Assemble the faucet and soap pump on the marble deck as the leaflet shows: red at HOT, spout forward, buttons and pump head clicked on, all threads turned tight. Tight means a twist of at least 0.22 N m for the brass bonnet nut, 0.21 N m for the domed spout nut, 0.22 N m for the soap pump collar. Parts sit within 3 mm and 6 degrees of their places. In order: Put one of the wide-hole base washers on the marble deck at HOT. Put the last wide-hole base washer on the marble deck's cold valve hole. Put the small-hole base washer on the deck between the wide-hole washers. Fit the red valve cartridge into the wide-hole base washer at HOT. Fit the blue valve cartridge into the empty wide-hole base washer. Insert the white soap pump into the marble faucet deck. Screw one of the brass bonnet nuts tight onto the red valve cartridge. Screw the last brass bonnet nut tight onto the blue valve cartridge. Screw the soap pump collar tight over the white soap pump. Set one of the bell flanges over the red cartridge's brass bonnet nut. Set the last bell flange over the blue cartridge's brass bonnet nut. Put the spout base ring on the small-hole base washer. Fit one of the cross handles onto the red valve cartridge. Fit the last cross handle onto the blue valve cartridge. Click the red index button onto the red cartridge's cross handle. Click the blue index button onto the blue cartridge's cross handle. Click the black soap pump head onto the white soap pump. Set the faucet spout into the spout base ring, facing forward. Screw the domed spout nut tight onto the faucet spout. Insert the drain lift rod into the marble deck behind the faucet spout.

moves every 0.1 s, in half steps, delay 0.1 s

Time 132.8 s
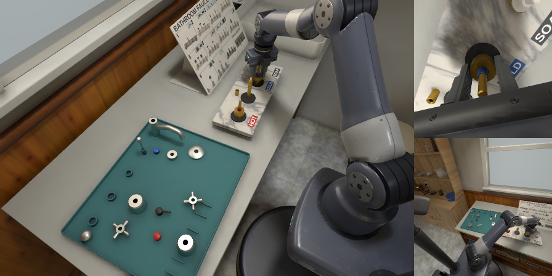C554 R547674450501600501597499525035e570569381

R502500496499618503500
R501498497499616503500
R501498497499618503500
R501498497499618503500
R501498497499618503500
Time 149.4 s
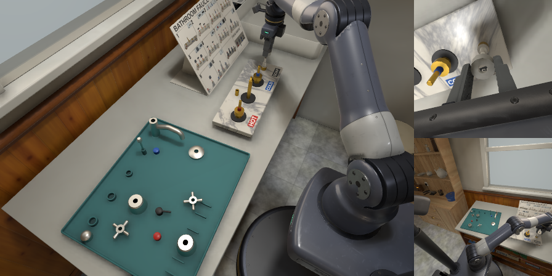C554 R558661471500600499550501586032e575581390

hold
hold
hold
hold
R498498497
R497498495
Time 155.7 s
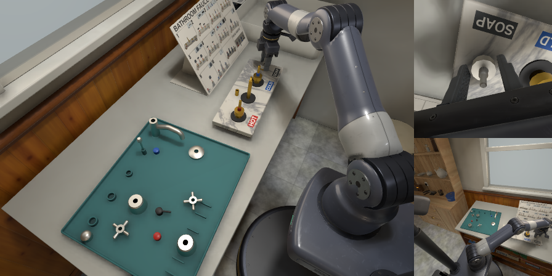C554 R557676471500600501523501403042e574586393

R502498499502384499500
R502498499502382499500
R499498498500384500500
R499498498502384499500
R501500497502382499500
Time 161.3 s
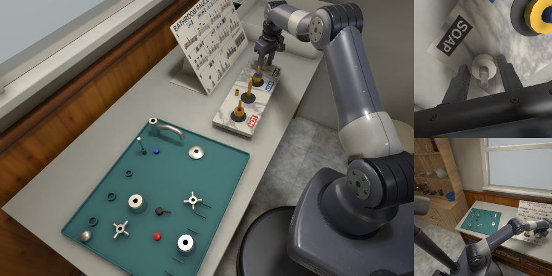C554 R557677471499600501423500436042e575586393

R502498499502384499500
R502498499502384499500
R501498497502384499500
R501498497502384499500
R499498498502384499500
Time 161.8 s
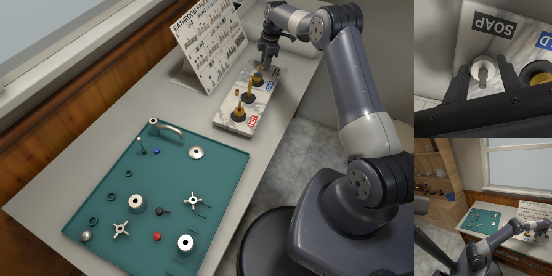C554 R558677471499600501522501402042e575586393

R500498500502382499500
R501498497502382499500
R501498497501384497500
R502498499501382497500
R500500500502382499500
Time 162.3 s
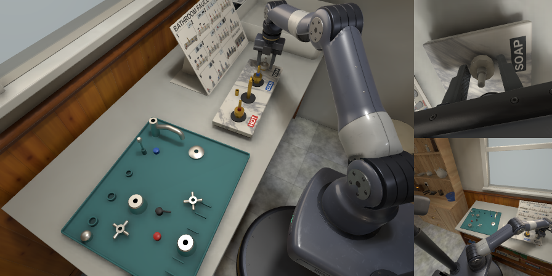C554 R557677471500600501597500476042e574586393

R501498497500384500500
R501498497500384500500
R501498497502384499500
R501498497502384499500
R501498497502384499500
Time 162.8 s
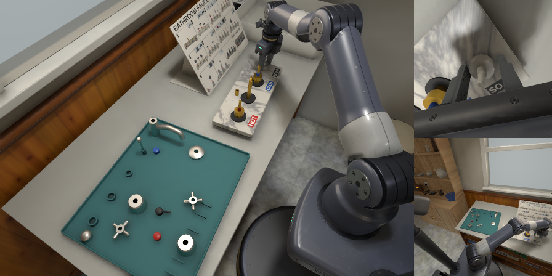C554 R558677471500600501565500576042e575586393

R502500499502382499500
R502498499502382499500
R499498498502384499500
R499498498502384499500
R501498497502384499500
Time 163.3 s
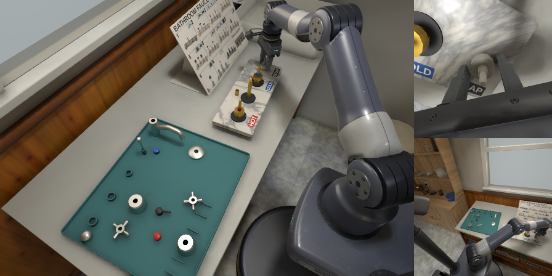C554 R557677471500600501461499592042e574586393

R501498497502384499500
R501498497502382499500
R500498500502390499460
R500498500500432500460
R501498497500476500463
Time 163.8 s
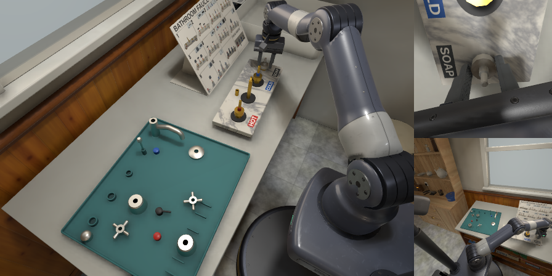C554 R557677471500600501401500513033e574586393

hold
hold
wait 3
R502498496500550500500
R502498496498600501500
R502498496498618501500
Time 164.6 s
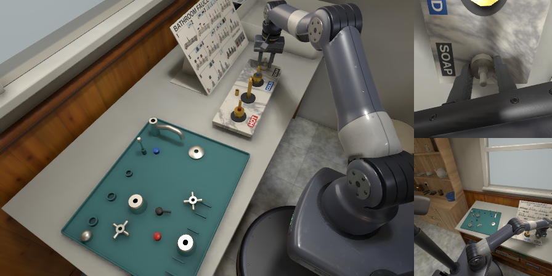C554 R557677471500600501402500522033e574586393

R502498496498620501500
R501498497498618501500
R501498497498616501500
R501498497498618501500
R502498499498616501500
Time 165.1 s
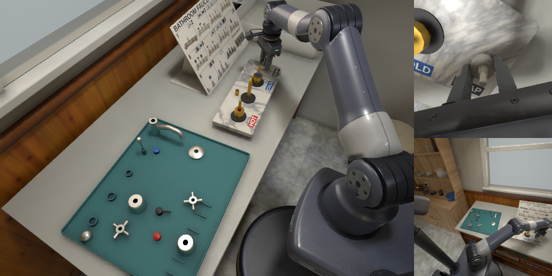C554 R557677471500600500477500597033e574586393

R502498499498618501500
R502498499500618500500
R500498500500616500500
R500498500498616501500
R501498502499616503500
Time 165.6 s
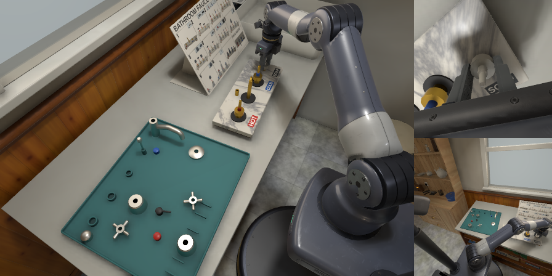C554 R557677470500600500577500564032e574586393

R501498502499616503500
R503498501499618503500
R503498501499618503500
R503498501499618503500
R503498501499618503500
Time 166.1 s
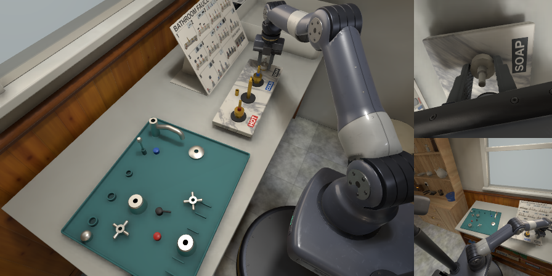C554 R557677470500600500592500461032e574586393

R503498501501616502500
R504498500501618502500
R504498500500618500500
R504498500500618500500
R506498499498616501500
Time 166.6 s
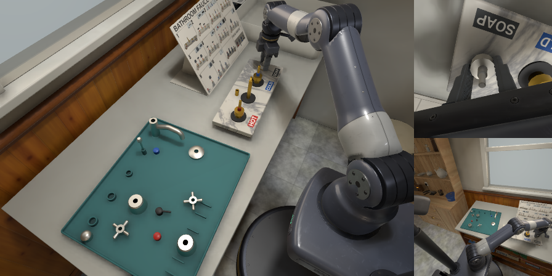C554 R557677471500600500505500400032e574586393

R506498499498616501500
R506498499498618501500
R505498497498610501510
R505498497498570501500
hold
